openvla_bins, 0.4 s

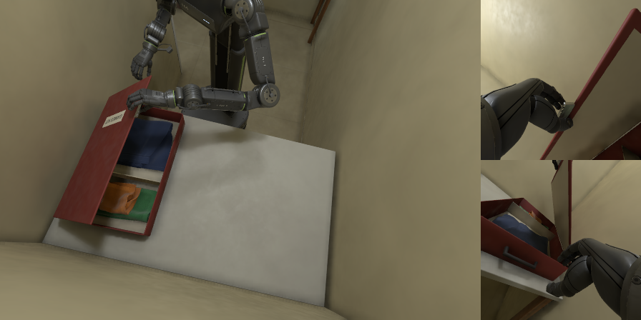R -445 -388 1111, -29 65 71, -38 60 -70, 44, tips 12 11 105, 17 67 106, 3 68 105, -11 68 102, -23 69 92. L -368 -186 841, -81 48 34, 55 41 73, 25, tips 13 -20 105, 17 -58 105, 4 -58 105, -10 -59 102, -24 -60 92. Base. Camera 1097, 10 -35 -93

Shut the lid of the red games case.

128 128 128 128 128 128 138 128 128 128 128 128 128 128 128 128 128 128 128 128 128 128 144 141 152 128 124 128 72 128 128 128 128 128 128 128 128 128 128 128 128 128 128 128 128 128 128
